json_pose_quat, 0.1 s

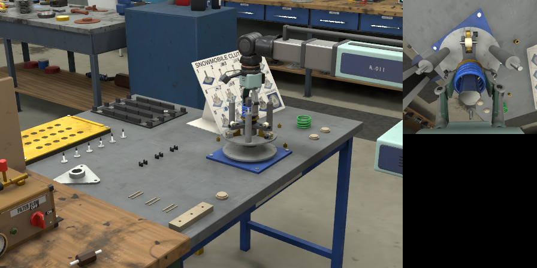R 680 0 173, 0 0 -100, 86 -50 0, 57. Base. Camera -333 1516 795, 59 -72 -36, -78 -62 -2
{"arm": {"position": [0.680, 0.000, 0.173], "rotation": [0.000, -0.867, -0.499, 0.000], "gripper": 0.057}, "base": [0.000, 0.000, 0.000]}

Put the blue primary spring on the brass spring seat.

{"arm": {"position": [0.680, 0.000, 0.169], "gripper": 0.044}}
